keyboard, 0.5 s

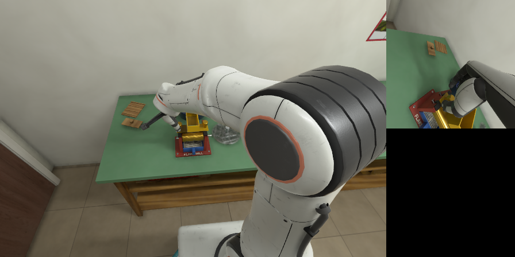R -84 596 564, 25 96 13, -48 1 87, 27, tips 21 33 176, 22 101 178, 9 62 105, -14 57 94, -31 55 85. Base. Head -5 48. Camera 767, 0 74 67, 100 0 0

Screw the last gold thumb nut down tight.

> d16 w2 q7 x9 thumb 1 7 -1 index 1 -9 -1 middle -1 0 -2 ring 0 0 -1
